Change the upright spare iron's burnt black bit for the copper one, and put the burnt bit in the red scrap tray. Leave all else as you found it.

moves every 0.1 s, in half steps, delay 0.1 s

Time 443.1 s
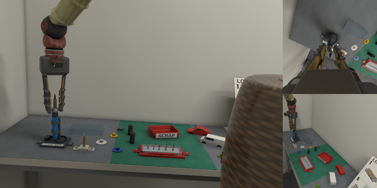C513 R425565455500600500590500543029e500438407

R504496500500628500500
R504496500500628500500
R504496500500628500500
R504496498500628500500
R504496500500628500500
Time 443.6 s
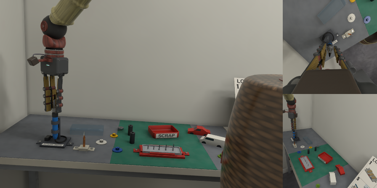C513 R425565455500600500579500438029e500438407

R502496499500628500500
R503496501500624500481
R502496499500608500500
R504496500500584500500
R504496500500548500500
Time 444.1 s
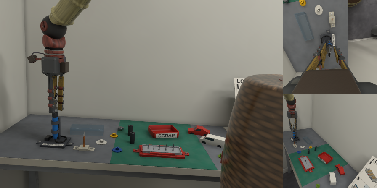C513 R425565455500600500485500401029e500438407

R504496500
hold
hold
hold
hold
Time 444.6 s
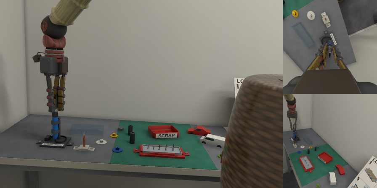C513 R425565456500600500464500407020e500438407

hold
R503496496498472501500
R503496496498440501500
R504496498498406501500
R505496497499384503500
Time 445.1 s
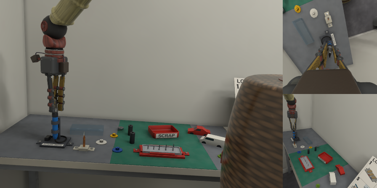C513 R425565456500600500482500402020e500438407

R505496497501372502500
R505496497500372500500
R506496499500372500500
R504496500500372500500
R504496500500370500500
